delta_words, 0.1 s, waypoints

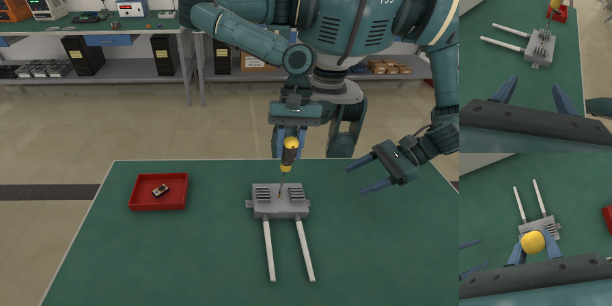R 138 385 405, -4 92 -40, -100 -1 9, 33. L 342 488 408, -78 62 -6, -8 0 100, 70. Base. Camera 591, -1 69 73, 100 1 0

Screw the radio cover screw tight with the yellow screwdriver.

R right 0 ccw 2 close 33 L left 1 tipaway 0 B500500500
